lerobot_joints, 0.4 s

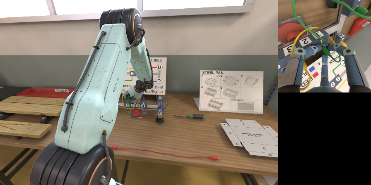R joints 12 37 104 77 39 -125, 597 31 129, 44 52 -73, 48 55 69, 24, tips 0 -19 146, 18 10 146, -18 10 147. Torso joints 316. Base. Camera -146 -159 578, 87 14 -47, 14 -99 -3
{"j1.pos": 11.6, "j2.pos": 36.6, "j3.pos": 103.7, "j4.pos": 76.6, "j5.pos": 39.2, "j6.pos": -125.0, "grip.pos": 17, "thumb_x.pos": 0.0, "thumb_y.pos": -18.7, "thumb_z.pos": 145.9, "index_x.pos": 17.6, "index_y.pos": 10.1, "index_z.pos": 146.4, "middle_x.pos": -17.7, "middle_y.pos": 10.5, "middle_z.pos": 146.6, "t1.pos": 316.1, "forward.pos": 0.0, "left.pos": 0.0, "turn_left.pos": 0.0}

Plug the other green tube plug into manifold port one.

{"j1.pos": 10.2, "j2.pos": 35.6, "j3.pos": 102.2, "j4.pos": 68.5, "j5.pos": 36.7, "j6.pos": -116.2, "grip.pos": 19, "thumb_x.pos": 0.0, "thumb_y.pos": -23.0, "thumb_z.pos": 147.0, "index_x.pos": 18.9, "index_y.pos": 11.1, "index_z.pos": 146.5, "middle_x.pos": -18.7, "middle_y.pos": 11.3, "middle_z.pos": 147.0, "t1.pos": 316.0, "forward.pos": -0.1, "left.pos": 0.0, "turn_left.pos": 0.0}
